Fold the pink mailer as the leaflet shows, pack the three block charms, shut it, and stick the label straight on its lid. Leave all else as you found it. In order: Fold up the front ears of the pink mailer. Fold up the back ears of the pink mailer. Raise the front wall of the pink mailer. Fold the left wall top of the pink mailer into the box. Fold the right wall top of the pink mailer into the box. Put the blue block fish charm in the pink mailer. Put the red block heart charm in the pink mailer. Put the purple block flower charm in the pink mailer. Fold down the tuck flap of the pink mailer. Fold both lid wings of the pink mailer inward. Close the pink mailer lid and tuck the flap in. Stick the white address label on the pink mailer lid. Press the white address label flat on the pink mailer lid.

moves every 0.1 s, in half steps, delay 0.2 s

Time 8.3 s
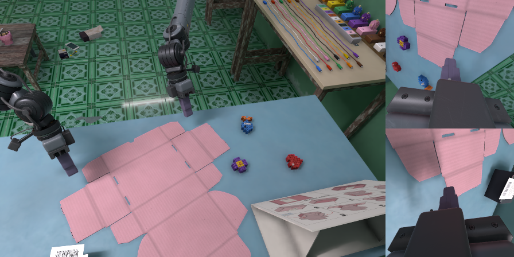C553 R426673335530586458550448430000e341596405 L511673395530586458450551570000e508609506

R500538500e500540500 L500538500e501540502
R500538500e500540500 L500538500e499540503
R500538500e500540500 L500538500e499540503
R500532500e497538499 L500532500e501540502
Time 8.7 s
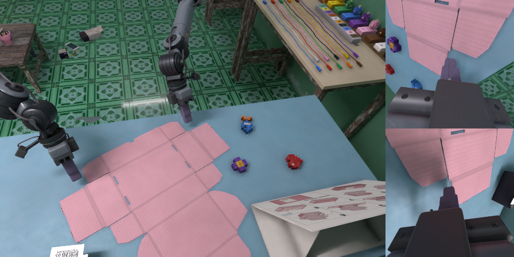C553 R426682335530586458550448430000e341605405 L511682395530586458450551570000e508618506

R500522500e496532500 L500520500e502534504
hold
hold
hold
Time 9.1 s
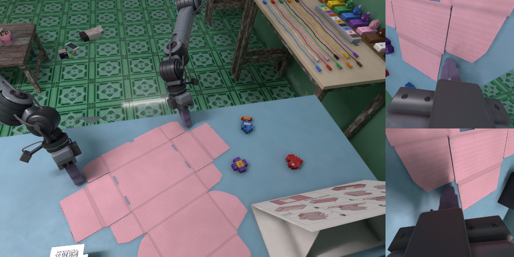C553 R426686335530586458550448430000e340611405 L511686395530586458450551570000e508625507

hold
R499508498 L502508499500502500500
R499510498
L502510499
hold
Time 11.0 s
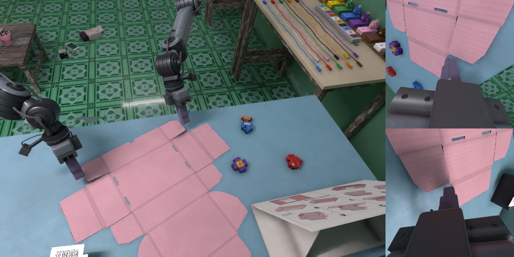C553 R427681335530586458550449430000e340611404 L510681394530586458451551570000e508625506

L503510501
hold
L500500500
R503500501 L497500499
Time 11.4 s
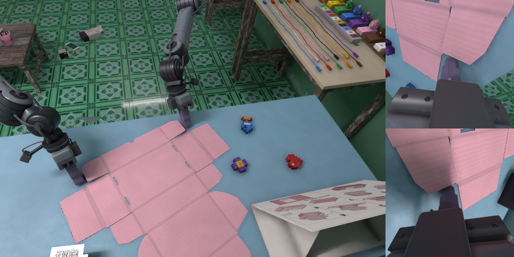C553 R426686335530586458550449430000e340611405 L511686395530586458450552570000e508625507

R512500506 L489500492
R521498512 L482498482
R522480514 L480480481
R529462519 L473460480
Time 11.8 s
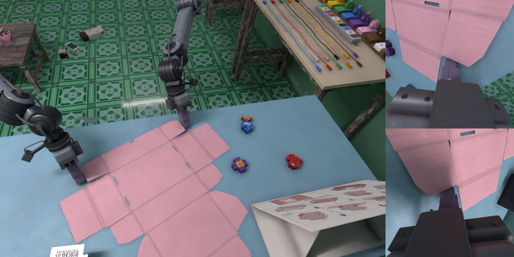C553 R428685335529586458550449430000e341611405 L509686394530586458450551570000e508625505

R543456530 L458452471
R555458540 L443456463
R556468542 L440466462
R561480544 L437480461
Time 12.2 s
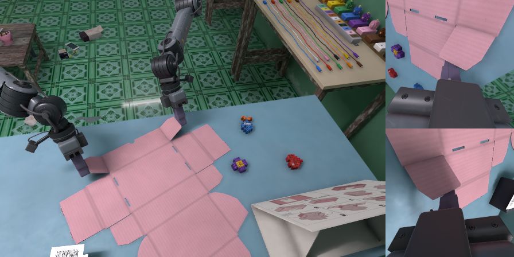C553 R433677339529586457550448430000e342611405 L504677390531586458450552570000e507624502

R561498544 L440498462
R555516540 L446514466
R541530531 L458530471
R530540521 L469540477
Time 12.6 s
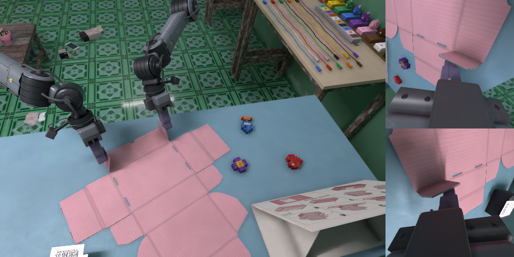C553 R447675349530586458550449430000e351615406 L490675380530586458450551570000e503623489

R517544512 L483542488
R505540506 L494540496
R498528501 L501530502
hold
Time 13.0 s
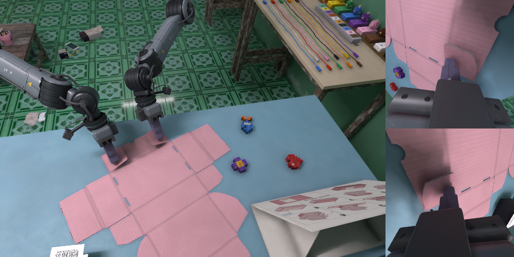C553 R451683352530586458550449430000e354616406 L486683377530586458450552570000e499623484

R494482496 L505482506
R489448492 L511448508
R488416488 L515418508
R485408478 L523408507
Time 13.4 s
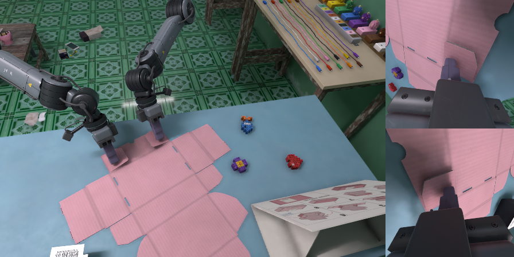C553 R450679352530586458550449430000e353616406 L487679378530586458450552570000e501623486

R473438448 L556438506
R465478421 L587478505
R463518413 L596518505
R468546424 L584548504e501506521
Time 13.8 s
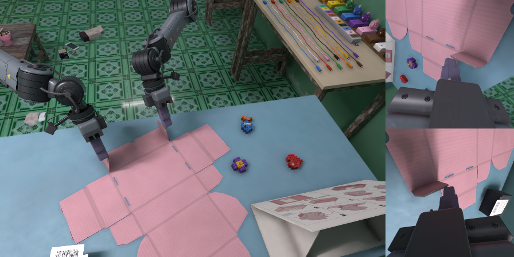C553 R445666341530586458550449430000e352613403 L498666379530586458450551570000e503623490

R477570451 L555574505
R487584477 L525584501
R495574494 L510572502
R500552500 L503550501
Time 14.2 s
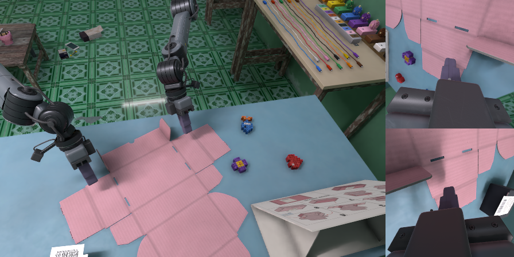C553 R440680329530586459550449430000e353611401 L511680380530586458450551570000e503624493

R501528502 L499526498
hold
hold
R496512524500504500500 L496512515500504500500
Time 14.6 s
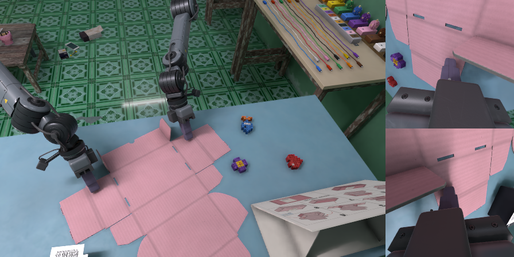C553 R440686329530586458550448431000e354612401 L512686380530586458450552570000e503624492

R488512550500506500500 L497512530500506500500
R479514587503508501500 L496512557503510501500
R474516614504512500500 L493514579503514501500
R473516621503514501500 L492516586503514501500
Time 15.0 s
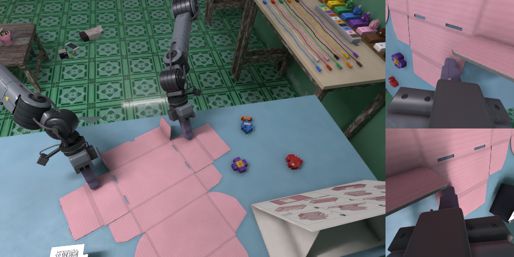C553 R437685336529585455546447429000e348614405 L512685384528585456454553571000e505625499

R474516617504512503500 L494516580503514501500
R477516600505510502500 L494516567504510500500
R482516575505508502500 L494516552505506502500
R489516547 L494516534505504502500
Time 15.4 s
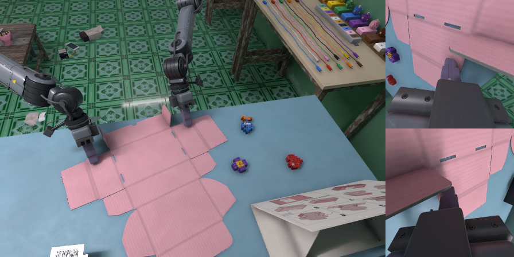C553 R433685357525585453539447425000e337616414 L511685398524584452461554575000e509625513

hold
L495514518
hold
hold
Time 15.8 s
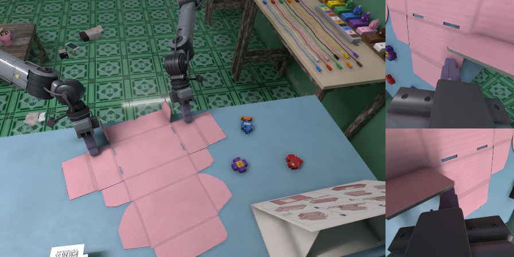C553 R432685361523585453538447424000e336616415 L511686400523585452462553576000e509625516

R494514520 L495512518
R495514527503500501500 L495512522
R495514531 L497514526504502500500
R493514532 L495514527
R493514528504500503500 L496514524
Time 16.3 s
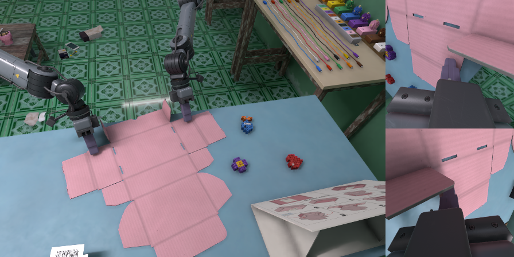C553 R431685362524585452537447424000e335616415 L511685401523585452463553576000e509625517

R495514522
hold
hold
R499490503 L504490505
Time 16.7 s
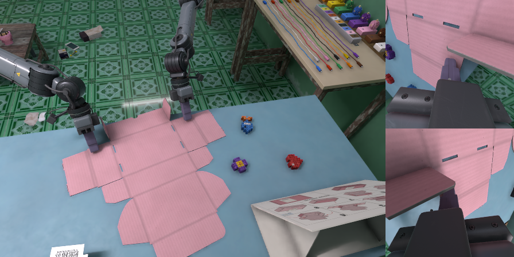C553 R431685364523585452537447424000e334616415 L511686403523585452463553576000e509625518

R504470485 L515470489
R514464445 L534464455
R524472411 L548472424
R525486399 L554484414
